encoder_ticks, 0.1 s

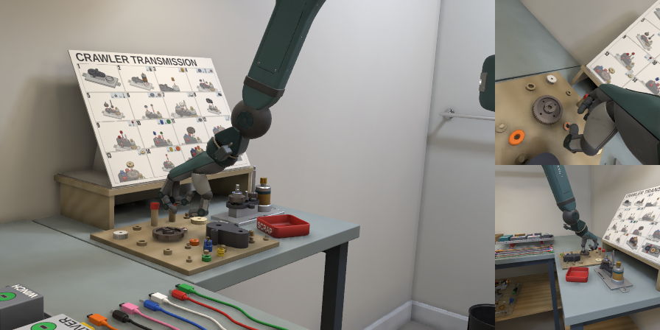R joints -5 69 91 -19 7, 668 67 39, 4 8 -100, 100 -2 4, 14, tips 17 27 107, 17 67 108, 6 43 74. Torso joints 852. Base. Camera 125 1036 336, 39 -91 -17, -92 -40 5
1997,2835,3080,1829,2129,14,17,27,107,17,67,108,6,43,74,852,0,0,2048

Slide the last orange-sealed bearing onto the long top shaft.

1996,2840,3077,1827,2129,13,17,27,107,17,68,108,6,43,73,852,0,0,2048
